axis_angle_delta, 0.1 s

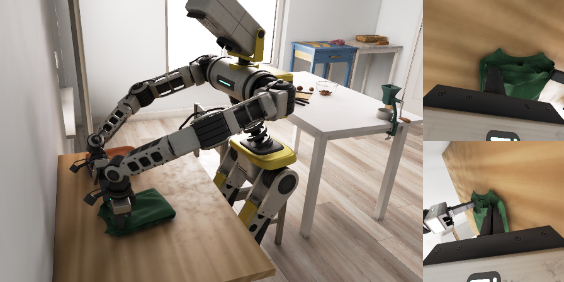R 542 -16 34, 4 77 -64, 3 -64 -77, 2. L 535 130 26, 0 -14 -99, -9 -99 14, 0. Base. Camera 728 1042 710, -44 -80 -41, -88 47 3

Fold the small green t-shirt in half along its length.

right position: 0.2 -0.1 -0.1; gripper: 0.0
left position: 0.1 0.0 0.1; gripper: 0.0
base: 0.0 0.0 0.0
